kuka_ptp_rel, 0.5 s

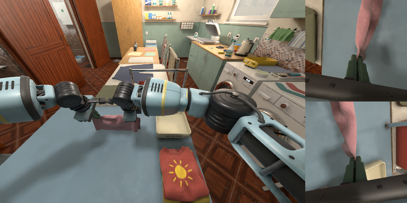R joints 113 -4 -92 75 69 -85 -10, 550 94 951, 36 0 -93, 93 0 36, 2. L joints 133 54 -118 108 78 -62 -33, 555 293 951, 37 -1 -93, -93 1 -37, 2. Torso joints 430. Base. Head 0 39. Camera 187 0 1350, 78 0 -63, 0 -100 0

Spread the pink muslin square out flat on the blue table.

R: PTP_REL {A1 -1.71, A2 0.95, A3 -5.86, A4 6.44, A5 -7.09, A6 3.37, A7 8.47}
R: GRIP(5.0)
L: PTP_REL {A1 -3.62, A2 2.69, A3 -3.07, A4 5.46, A5 -13.92, A6 5.83, A7 9.17}
L: GRIP(0.0)
